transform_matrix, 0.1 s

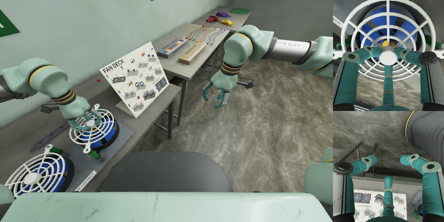R 461 -223 209, 0 0 -100, -59 81 0, 50, tips 0 -33 147, 29 17 147, -29 16 147. L 363 337 164, -1 0 -100, 74 67 0, 29, tips 0 22 145, 20 -11 145, -20 -11 146. Base. Head 0 52. Camera 101 1 584, 62 0 -79, 0 -100 0
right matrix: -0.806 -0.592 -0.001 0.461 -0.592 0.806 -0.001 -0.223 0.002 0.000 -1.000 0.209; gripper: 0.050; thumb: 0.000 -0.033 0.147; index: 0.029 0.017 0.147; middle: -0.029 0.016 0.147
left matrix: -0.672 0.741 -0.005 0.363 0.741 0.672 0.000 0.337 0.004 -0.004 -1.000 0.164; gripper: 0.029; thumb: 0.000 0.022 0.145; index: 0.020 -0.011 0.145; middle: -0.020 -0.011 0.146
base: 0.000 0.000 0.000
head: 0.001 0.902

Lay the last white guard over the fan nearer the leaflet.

right matrix: -0.806 -0.592 -0.001 0.461 -0.592 0.806 -0.001 -0.223 0.002 -0.001 -1.000 0.209; thumb: 0.000 -0.034 0.147; middle: -0.028 0.016 0.147
left matrix: -0.672 0.740 -0.004 0.364 0.740 0.672 0.000 0.338 0.003 -0.003 -1.000 0.156; gripper: 0.014; thumb: 0.000 0.009 0.140; index: 0.003 -0.002 0.136; middle: -0.002 -0.001 0.137
